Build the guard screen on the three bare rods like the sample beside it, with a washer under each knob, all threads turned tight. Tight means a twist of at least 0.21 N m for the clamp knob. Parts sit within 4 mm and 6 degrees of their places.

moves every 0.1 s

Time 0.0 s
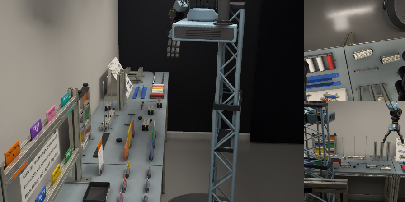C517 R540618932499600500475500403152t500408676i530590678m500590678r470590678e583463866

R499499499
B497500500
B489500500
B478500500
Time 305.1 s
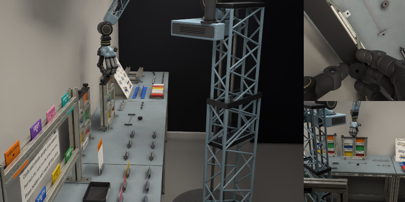C517 R427634834500600500572500431024t500480674i530510674m500527678r470511673e494472851

R502499499501548501500t500524489i500496499r500496499
R502498498501552500500t500524489i500497499m500476493r500497499
R502499498500553500500t500525489i500498500r500498500
R502499498500553501500
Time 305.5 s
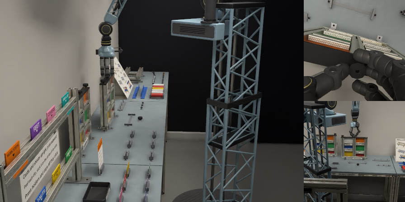C517 R428634835500600499505499400024t500481674i530506673m500528678r470507673e490468842

R501499497501552501500m500475492
R501499496501552500500i500498500m500473492r500498500
R500499496501552500500
R499499496501552500500
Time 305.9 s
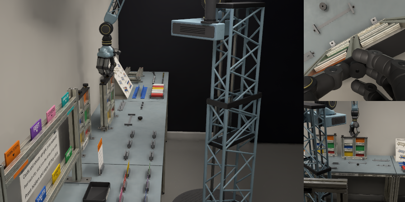C517 R429634835500600500435500424024t500481674i530505673m500528679r470505673e485464832

R499499496501552500500e487496469
R498500496500553500500e488497469
R498499496500553500500e489498471
R497499497501552500500e489499472
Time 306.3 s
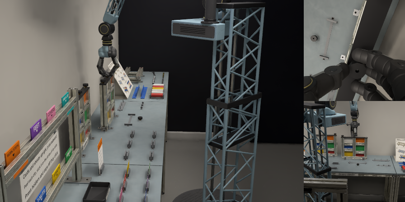C517 R429634834500600499400500491024t500480675i530504673m500528679r470505673e481463821

R497500497501552500500
R496500498501553500500
R496500498500553499500
R496499499500552499500
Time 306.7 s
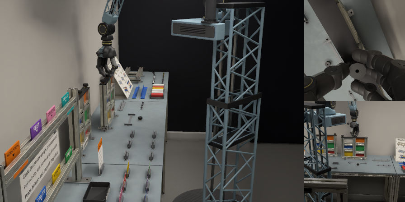C517 R429634834500600499422500562024t500480675i530504673m500528679r470505673e478463810

R496500499501552500500
R496500500501552500500
R496500500500552500500
R497500501500553500500t500526488i500499499m500472490r500499499
